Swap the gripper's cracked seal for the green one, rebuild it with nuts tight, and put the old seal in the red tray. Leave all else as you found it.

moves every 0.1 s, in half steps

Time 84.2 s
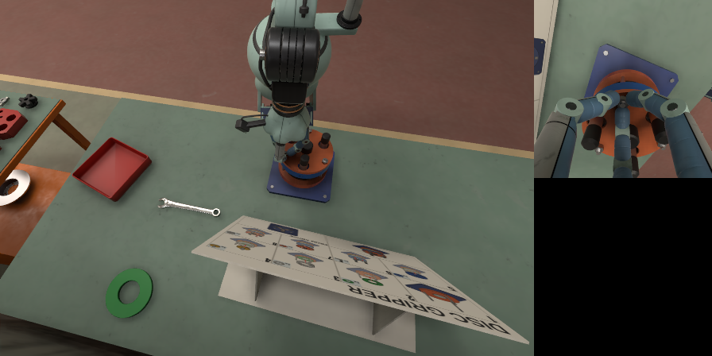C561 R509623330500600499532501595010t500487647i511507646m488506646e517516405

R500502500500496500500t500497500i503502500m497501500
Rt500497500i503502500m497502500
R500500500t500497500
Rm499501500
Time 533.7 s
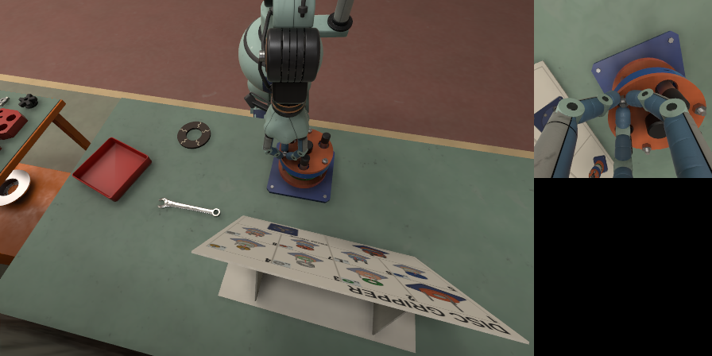C561 R509623330500600499594500534010t500488647i511506647m488507647e511515404

R500502500500604500500
R500502500500604500500
R501500498500604500500
R501500498500604500500
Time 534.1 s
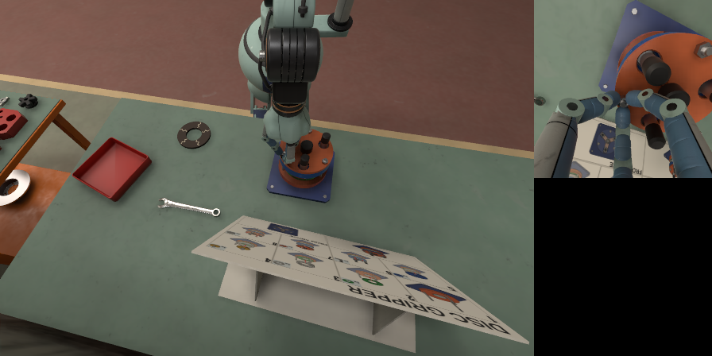C561 R509623330500600499591500458010t500487647i511506647m489506646e511515404

R500500500500604500500
R500500500500606500500
R500502500500606500500
R500502500500604500500
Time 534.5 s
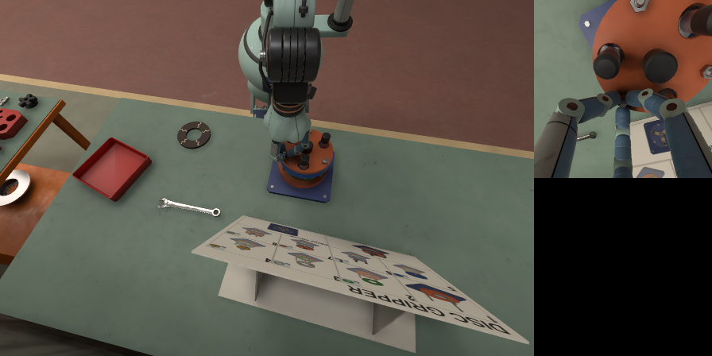C561 R509623330500600499534499406010t500488647i511506647m489506646e511515404

R498500499500604500500
R498500499500604500500
R500502500500604500500
R500502500500606500500
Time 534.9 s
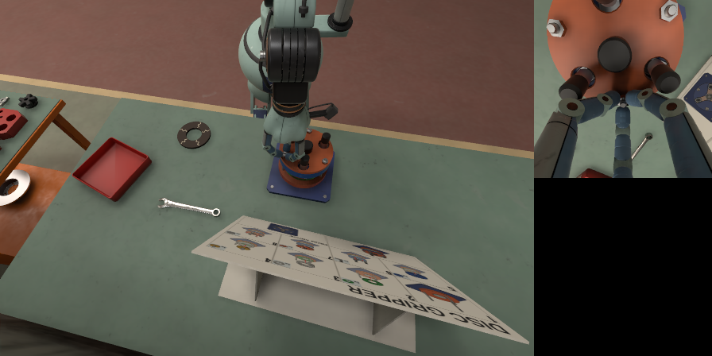C561 R509623330500600499457499410009t500488647i511506647m489506646e511515404

R498500499500604500500
R498500499500604500500
R500502500500604500500
R500502500500604500500t500506497i493497497m503497498
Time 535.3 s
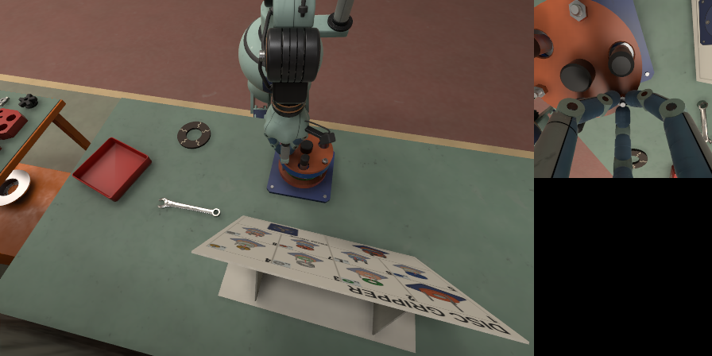C561 R509623329500600499406500466008t500488647i511505646m490506646e511515404

R500502500500604500500
R500502500500604500500
R500504500500604500500
R499504502500604500500m504499499
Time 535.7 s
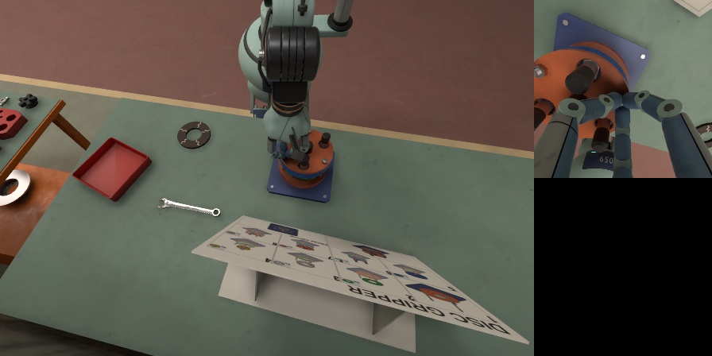C561 R509622329500600499410501543003t500490645i507503645m491505645e511515404

R499506502500604500500
R500506500502604501500
R500506500502604501500
R500506500500596500500t500502499i497500499m501498499
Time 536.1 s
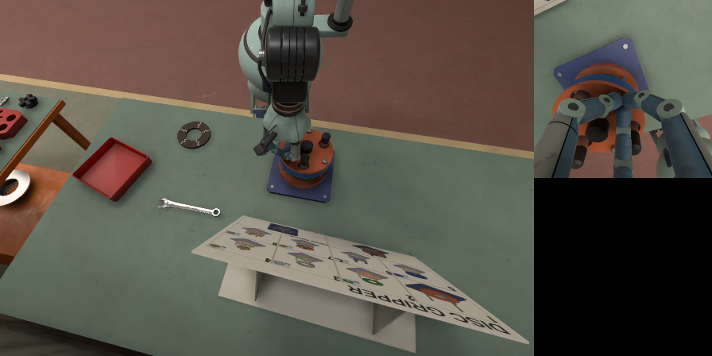C561 R509622329500600499465501594002t500490645i508503645m492505645e511515404

R500506500500560500500t500501500i499500500m501499500
Rt500499500i501500500m499500500
Rt500496500i503502500m497501500
R500506500500500500500t500495500i505502500m496502500
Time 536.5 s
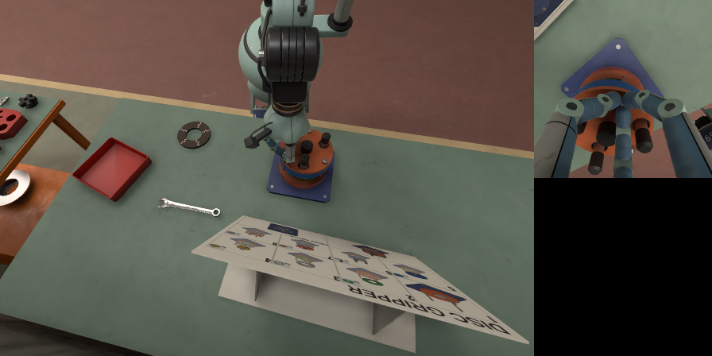C561 R509623329500600499483501598006t500488645i508503644m490506645e511515404

hold
Ri503502501m497501500
Rm498501500
hold
Rt500499500i502501500
Rt500498501i502502501m499501502
Ri502503501
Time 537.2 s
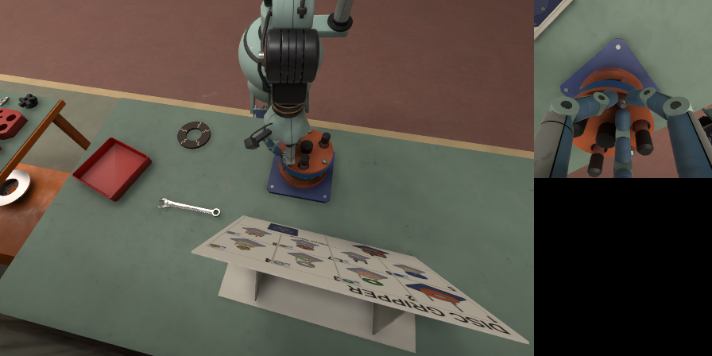C561 R509623329500600499483501598016t500484646i514507646m486508646e511515404

Rm499501501
R500498500500492500500t500499500
R500498500500456500500i501501500m499500500
R500496500500416500500
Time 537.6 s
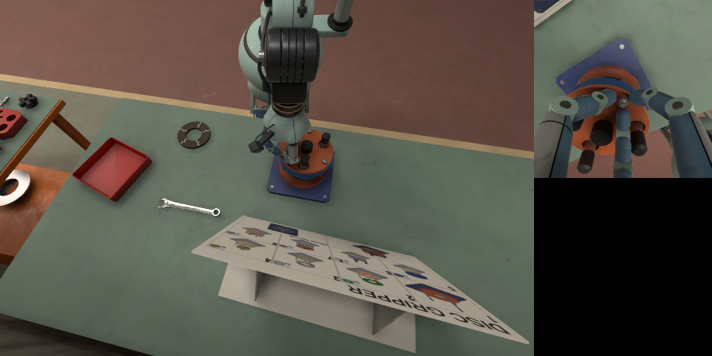C561 R509623329500600499461501592018t500483646i515509646m485508646e511515404

R500498500500398500500
R499500502500396500500
R501502503500396500500m499502500
R500500500500394500500m499502500
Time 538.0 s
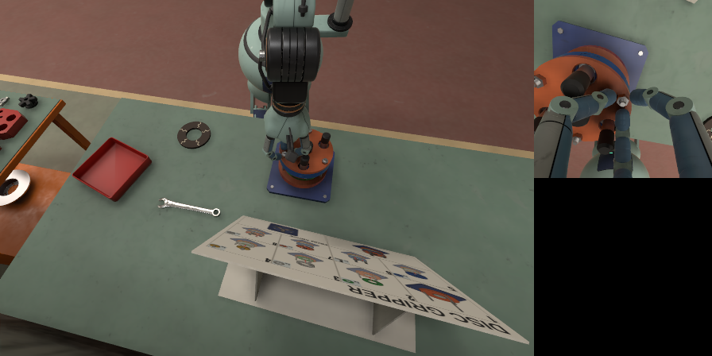C561 R509623329500600499407500537019t500483646i515509646m485508646e511515404

R500500500500394500500
R500500500500396500500
R500500500500396500500
R500500500501394498500m500499500
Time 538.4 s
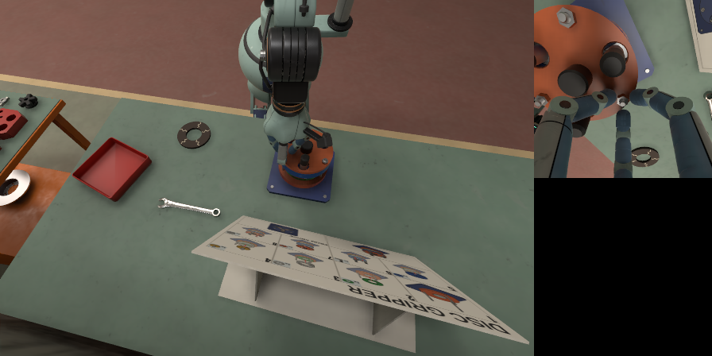C561 R509623329500600499408499460019t500483646i515509646m485509646e511515404

R500500500501394498500
R500500500500394500500
R500500500500394500500
R500500500500394500500
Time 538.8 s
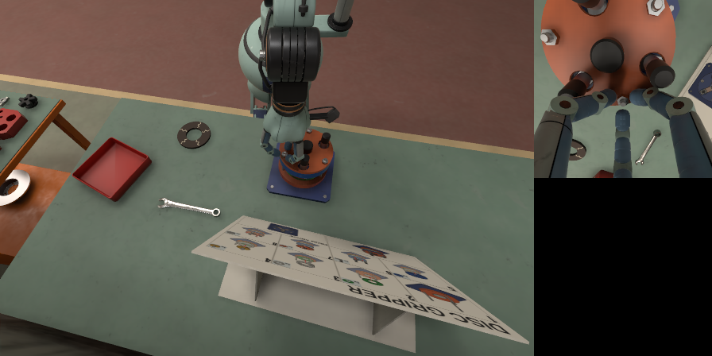C561 R509623329500600499465499406019t500483646i515509646m485508646e511515404

R500500500500394500500
R500500500500394500500
R502500501500394500500i504499501
R503500499500396500500
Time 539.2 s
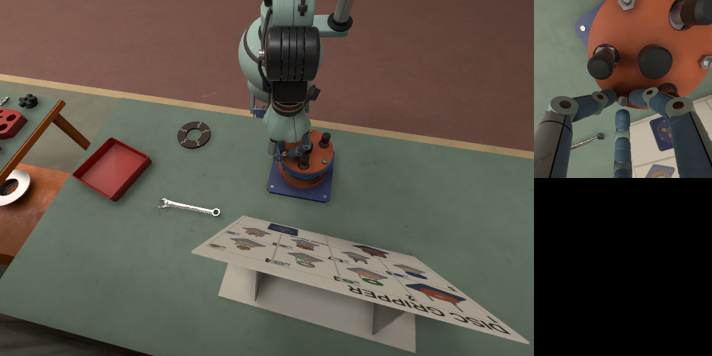C561 R509623330500600499542499409019t500483646i515509646m485508646e511515404

R500500500500394500500
R500500500500394500500
R500500500500396500500
R500500500500396500500
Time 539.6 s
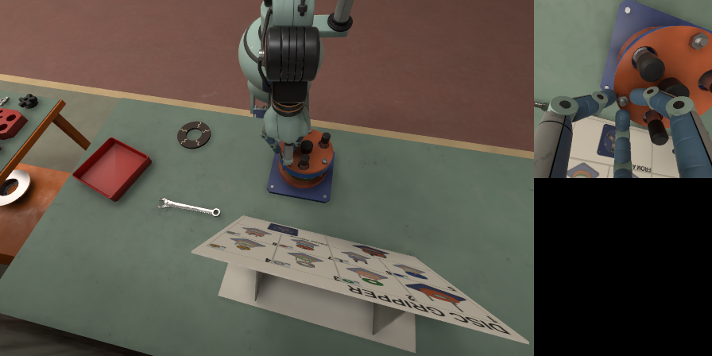C561 R509623329500600499590499457019t500483646i516509646m485508646e511515404

R500500500500394500500
R500500500500394500500
R500500500500394500500
R499502502500394500500
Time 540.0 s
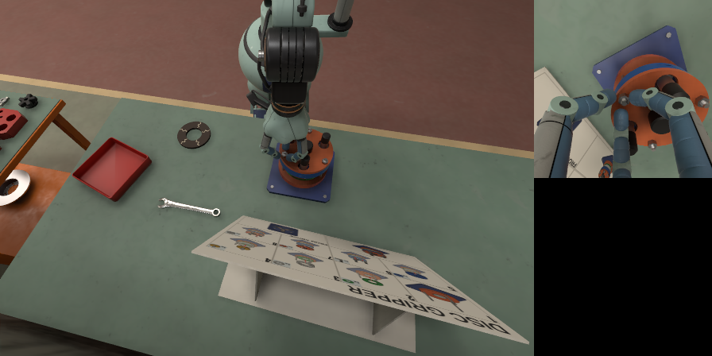C561 R509622329500600499590500543018t500483646i515509646m485505646e511515404

R501502503500394500500m500503501
R502502501499402502500
R500502500499438502500
R500504500500478500500t500505500i496498500m504498500
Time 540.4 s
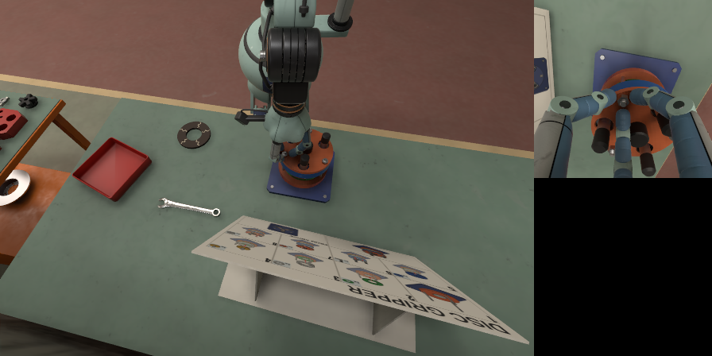C561 R509623329500600499552501585019t500483646i516509646m485509647e511515404

hold
Rm505497500
Rt500505500i496498500m505497500
Rt500499500i496498500m500500499
Rt500501499i498499499m503498498
Rt500505497i495497496m507496496
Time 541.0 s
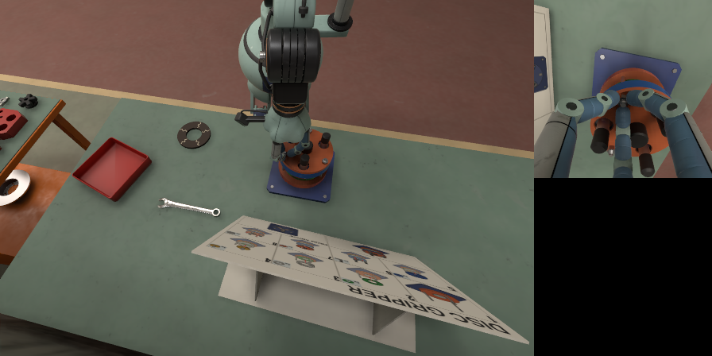C561 R509623329500600499552501585011t500487647i511507647m488507647e511515404

Rt500504498i497498497m506497497
R500500500500508500500i497498498m505497498
R500500500500544500500
R500500500500584500500
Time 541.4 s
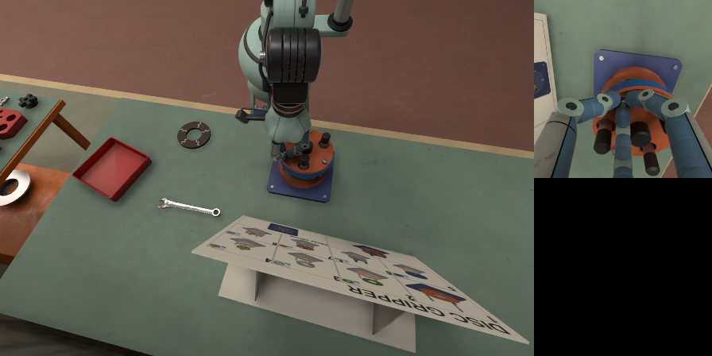C561 R509623329500600499564501577008t500488646i511506645m490506646e511515404

R500502500500602500500
R500502500500604500500t500503499i497499499m504497498
R498502499500606500500i496499499m504496498
R500502500500606500500t500503499
